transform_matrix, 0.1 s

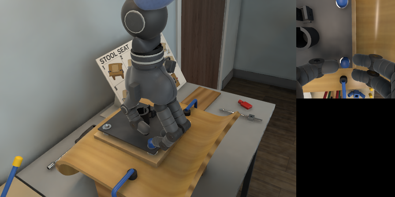R 489 -518 250, 0 0 -100, -54 84 0, 23, tips 0 -24 159, 15 21 160, -15 22 160. Base. Camera 601 -107 625, -21 -81 -54, -95 29 -7
matrix: -0.840 -0.543 -0.002 0.489 -0.543 0.840 0.001 -0.518 0.001 0.002 -1.000 0.250; gripper: 0.023; thumb: 0.000 -0.024 0.159; index: 0.015 0.021 0.160; middle: -0.015 0.022 0.160
base: 0.000 0.000 0.000

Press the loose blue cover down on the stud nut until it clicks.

matrix: -0.840 -0.543 -0.003 0.486 -0.543 0.840 0.001 -0.506 0.002 0.003 -1.000 0.251; gripper: 0.022
